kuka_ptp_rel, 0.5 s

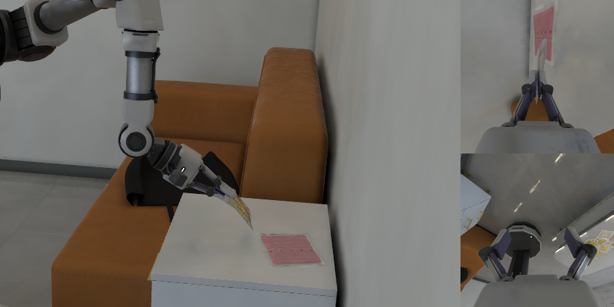R joints 126 0 67 0 -58 0, 680 -248 193, 0 0 -100, 0 -100 0, 96. L joints 121 8 117 48 60 -96, 575 431 97, 53 68 -52, -33 -40 -86, 1. Torso joints 518. Camera 1651 -519 643, -71 63 -30, 65 76 6

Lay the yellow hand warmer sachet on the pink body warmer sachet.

R: PTP_REL {A1 0.07, A2 -0.01, A3 0.10, A4 0.00, A5 0.06, A6 0.00}
L: PTP_REL {A1 -4.95, A2 4.86, A3 -24.27, A4 12.94, A5 -9.70, A6 -20.29}
L: GRIP(0.0)
